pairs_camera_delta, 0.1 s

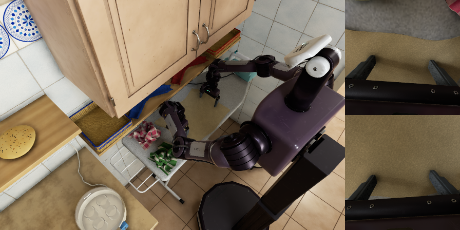R 236 -96 1597, -4 63 77, -73 -55 40, 110. L 42 81 1474, 8 53 85, -73 -54 41, 110. Base. Camera 2140, -2 -58 -81

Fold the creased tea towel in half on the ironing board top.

R: position x=+0 y=+2 z=+3 | L: position x=+0 y=+0 z=+1 rotation rx=+0.1 ry=+0.1 rz=-0.1
